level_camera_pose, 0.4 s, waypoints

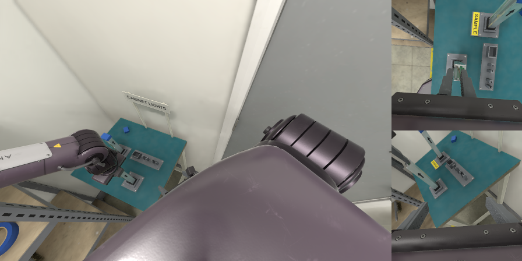R -93 611 149, -63 63 46, 74 32 59, 110. L -338 593 181, -28 95 13, 38 -1 92, 14. Base. Head -39 56. Camera 793, 0 83 55, 100 0 0
R477653287437563546574532559110 L415648295472595513538499592014 B500500500 E500500

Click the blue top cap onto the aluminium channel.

L410640290472595514538498592050
